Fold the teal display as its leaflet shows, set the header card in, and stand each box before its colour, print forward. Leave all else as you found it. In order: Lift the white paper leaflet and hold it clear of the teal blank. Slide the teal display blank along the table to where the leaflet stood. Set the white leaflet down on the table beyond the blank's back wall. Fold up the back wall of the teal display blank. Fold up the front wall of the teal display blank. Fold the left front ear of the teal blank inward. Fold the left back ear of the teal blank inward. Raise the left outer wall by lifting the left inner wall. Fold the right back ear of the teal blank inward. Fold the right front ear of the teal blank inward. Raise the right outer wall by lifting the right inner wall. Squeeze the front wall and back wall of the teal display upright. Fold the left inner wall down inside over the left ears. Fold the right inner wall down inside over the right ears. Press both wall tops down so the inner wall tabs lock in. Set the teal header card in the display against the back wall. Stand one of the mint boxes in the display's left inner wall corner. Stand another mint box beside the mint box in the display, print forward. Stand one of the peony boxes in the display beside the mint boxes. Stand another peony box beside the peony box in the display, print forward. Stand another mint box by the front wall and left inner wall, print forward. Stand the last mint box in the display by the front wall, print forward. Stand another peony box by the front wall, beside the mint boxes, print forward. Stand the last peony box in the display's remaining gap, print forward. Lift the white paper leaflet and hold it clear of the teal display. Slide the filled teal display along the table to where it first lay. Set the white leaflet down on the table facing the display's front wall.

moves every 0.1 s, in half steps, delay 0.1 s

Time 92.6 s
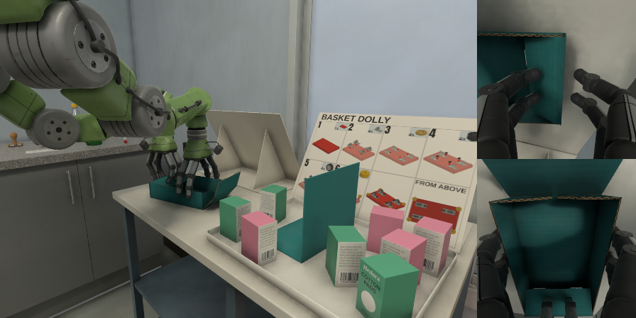C513 R468567453500600501451501413126t518427646i518572647m482572647r482428647e451506378 L437567471500600499413501549042t519529647i518471647m482470647r482529647e386518414

L494510501502500501500i500498500m500501500
Rt500509503i500482505m500482505r500517505
hold
Rt500508503i500484505m500483505r500515505 Lt500498500i500501500m500501499r500498500
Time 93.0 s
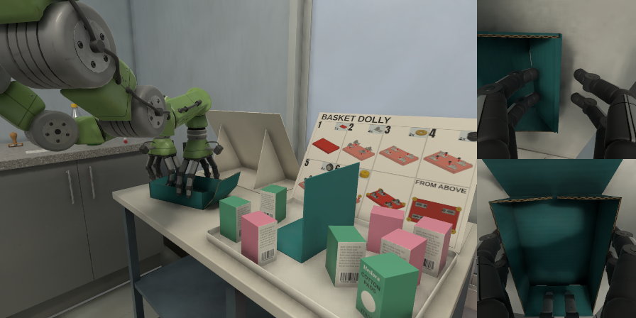C513 R468567453500600501451501413126t518427646i518572647m482572647r482428647e451506378 L436569471500600500413500549044t519529647i518469647m482470647r482529647e386518414

Rt500504501i500493502m500493502r500507502 Lt500494500i500505500r500494500
Rt500501500i500501500m500501500r500500501 L498502499m500501500
Rt500499500r500499500 Lt500494500i500500499m500500501r500494500
Rt500498500i500501500m500501500r500499500 L500502500t500494500i500498500m500499500r500494500
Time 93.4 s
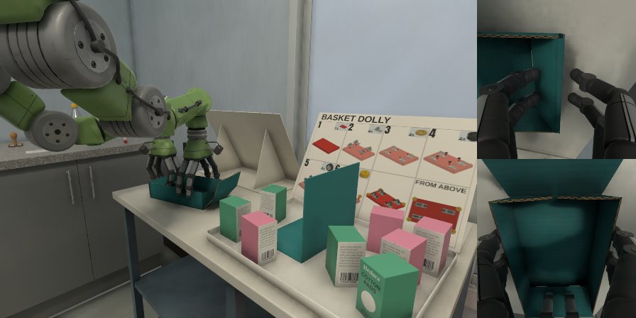C513 R468568454500600500451500413126t518426646i518574646m482574646r482425646e451505378 L436569471500600500413500549035t519523647i518472647m482471647r482523647e386518414

Rt500498500i500501500m500501500r500499500 L500502500t500494500r500494500
Rt500498499i500502499m500502499r500498499 L498502499t500494500r500494500
Rt500498499 L500502497t500494500r500494500
Rr500499499 L500502497t500494500r500494500
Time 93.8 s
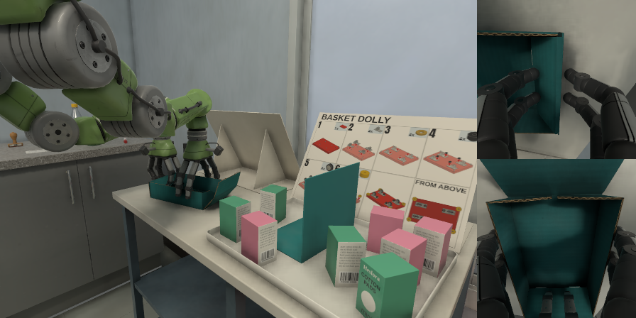C513 R468568453500600500451500413126t518423645i518576645m482576645r482423645e451506378 L436570472500600500413500549029t519515647i518470647m482470646r482516647e386518414

L500502497t500494500r500494500
L500504497t500494500r500494500
Rr500501500 Lt500497500r500494500
Rt500501500 L500502497t500500499r500494499
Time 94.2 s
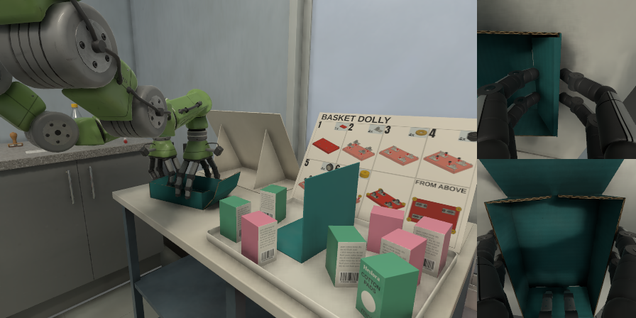C513 R468568453500600500451500413126t518422645i518577645m482577645r482422645e451506378 L436571471500600500413500549024t519509647i518470647m482470646r482510647e386518414

L500502497t500495498i500507499m500506499r500494497
L500504497t500489495i500516496m500516496r500486493
Lt500484492i500524492m500523493r500479488
L501502498r500481489
